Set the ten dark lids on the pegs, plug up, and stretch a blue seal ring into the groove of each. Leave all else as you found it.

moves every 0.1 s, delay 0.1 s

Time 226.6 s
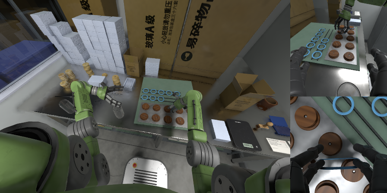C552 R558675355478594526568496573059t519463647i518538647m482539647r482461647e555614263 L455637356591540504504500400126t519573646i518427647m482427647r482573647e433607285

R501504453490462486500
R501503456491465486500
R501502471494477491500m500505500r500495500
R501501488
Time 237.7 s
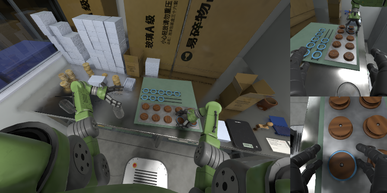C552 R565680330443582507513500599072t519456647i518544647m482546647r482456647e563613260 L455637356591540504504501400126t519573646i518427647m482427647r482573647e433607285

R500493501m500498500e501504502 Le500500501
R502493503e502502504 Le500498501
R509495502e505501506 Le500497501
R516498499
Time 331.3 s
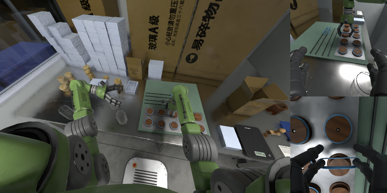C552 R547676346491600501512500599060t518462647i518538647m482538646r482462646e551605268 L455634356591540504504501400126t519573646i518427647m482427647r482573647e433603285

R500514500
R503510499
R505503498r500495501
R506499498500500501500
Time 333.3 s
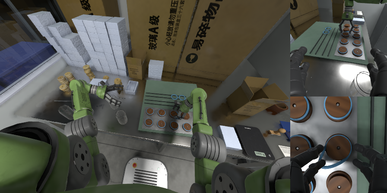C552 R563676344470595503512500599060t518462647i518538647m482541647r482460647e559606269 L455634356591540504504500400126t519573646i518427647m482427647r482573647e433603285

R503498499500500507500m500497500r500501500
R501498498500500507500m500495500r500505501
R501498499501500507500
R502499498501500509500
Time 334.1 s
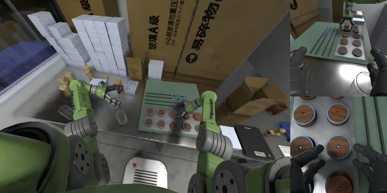C552 R565675344445583506512501599060t518462647i518538647m482539647r482462647e566606272 L455634356591540504504501400126t519573646i518427647m482427647r482573647e433603285

R503499499501500506500
R500499499
hold
hold
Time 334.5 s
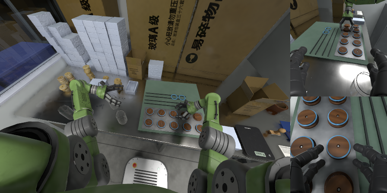C552 R565675344438578507512501599060t518462647i518538647m482539647r482462647e569606274 L455634356591541504504501400126t519573646i518427647m482427647r482573647e433603285

hold
R500491502499503498500t500504500i500496500m500495500r500505500
R500483507498506496500t500510500i500490500m500490500r500510500
R499484515496513492500t500512500i500488500m500488500r500512500
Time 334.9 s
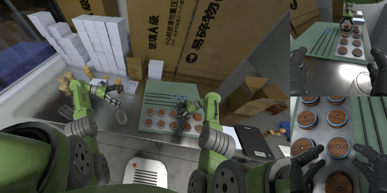C552 R565673345440580508515501599056t518464647i518537647m482537647r482464647e569605273 L455634356591541504504500400126t519573646i518427647m482427647r482573647e433603285

R498492522493519488500t500512500i500488500m500488500r500513500
R497497527492523486500t500512500i500488500m500487500r500513500
R498497529492524485500t500512500i500488500m500487500r500513500
R498498528493525486500t500501499i500497499m500497499r500503499
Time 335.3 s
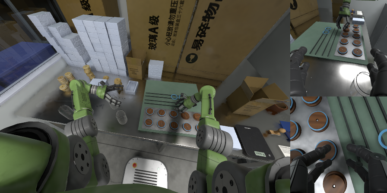C552 R565670355457589513541506591026t518480647i518522647m482522647r482479647e565602275 L455634356591540504504501400126t519573646i518427647m482427647r482573647e433603285

R499498529494525487500t500510496i500485495m500485495r500515494
R499499529496526489500t500503500i500498500m500497500r500504500
R500499530498527491500t500502501i500498501m500497501r500503501
R500500529500528494500t500499501i500500501m500499501r500500501
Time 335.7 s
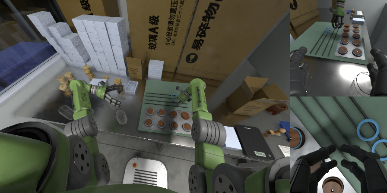C552 R565670367479596517572503569010t518487645i518513645m482512645r482489645e561600281 L455634356591541504504501400126t519573646i518427647m482427647r482573647e433603285

R501500529503528496500t500512495i500481492m500480491r500519491
R502501528507528498500t500501500i500499500m500500501r500499500
R502501527510528501500t500504499i500495498m500495498r500505498
R502501526512527502500t500495503i500507504m500507503r500493503
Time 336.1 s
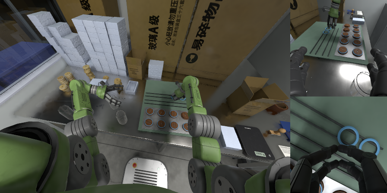C552 R566670380492596528594497535000t518491645i518507644m482508645r482492644e559599287 L455634356591540504504501400126t519573646i518427647m482427647r482573647e433603284

R502501525513526503500
R503502524514526503500m500505502
R503502523513524503500
R501501514508516502500i500501500
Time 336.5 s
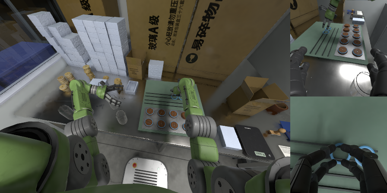C552 R567671392502589545600499498009t518487647i518512647m482512647r482488646e557602287 L455634356591540504504501400126t519573646i518427647m482427647r482573647e433603285

R501500505
R501500499
hold
hold
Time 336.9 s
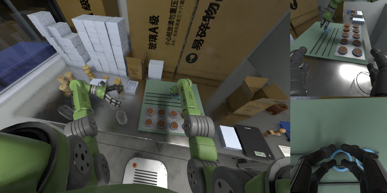C552 R567671395506587549599500488009t518487647i518513647m482512647r482487647e556603288 L455634356591540504504501400126t519573646i518427647m482427647r482573647e433603285

hold
R504512499501500500500
R506524499
R505526498501500500500
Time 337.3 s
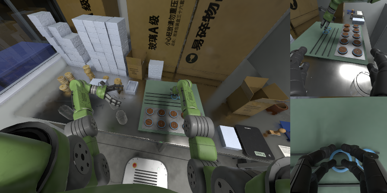C552 R568674395506587549599500488009t518487647i518513647m482512647r482487647e556604288 L455634356591540504504501400126t519573646i518427647m482427647r482573647e433603285

R503519499
R501511498
hold
Rm500501500
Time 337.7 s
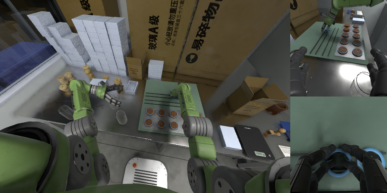C552 R569681395506586550599500488009t518487647i518513647m482512646r482487646e556607289 L455634356591540504504501400126t519573646i518427647m482427647r482573647e433603285

hold
Rt500498500i500503500m500504500r500497500
Rt500495500i500506500m500508501r500493501
Ri500505500m500508501r500492501
Rm500508501r500492501
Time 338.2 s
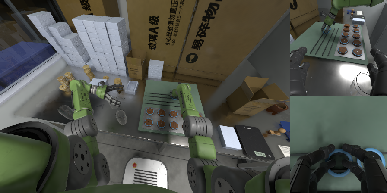C552 R569681395506586550599500488016t518484647i518516647m482515646r482485646e556608289 L455634356591540504504501400126t519573646i518427647m482427647r482573647e433603285

Rm500507501r500493501
hold
Rt500497500i500503500m500507501r500493501
Rt500495500i500505500m500509500r500491500
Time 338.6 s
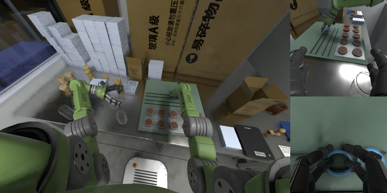C552 R569681395506586550599500488020t518482647i518518647m482520646r482481646e556607289 L455634356591540504504501400126t519573646i518427647m482427647r482573647e433603285

Rm500509500r500491500
hold
Rt500497500i500503500m500507501r500493501
Ri500503500m500506501r500494501
